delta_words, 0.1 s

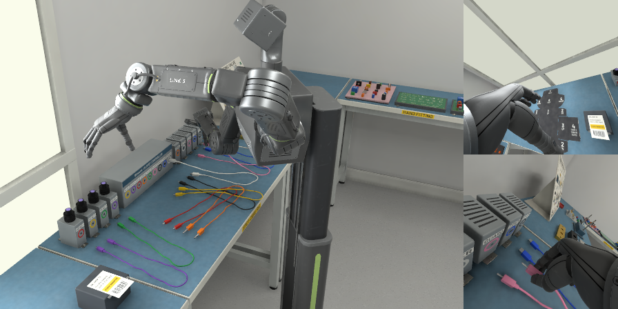R -105 1023 2077, -8 100 4, 41 0 91, 6, tips 12 28 104, 17 47 107, 5 47 105, -8 36 47, -18 35 43. L -290 547 1075, 0 100 0, 98 0 20, 81, tips 13 10 103, 18 -89 104, 3 -90 105, -11 -90 102, -24 -88 86. Base. Camera 1896, 0 46 89, 100 -1 0

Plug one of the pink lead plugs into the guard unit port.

R left 36 down 13 away 18 tipaway 0 close 6t500522491i500483493m499491496r500500500l501499501 L right 0 tipaway 0 B500500500
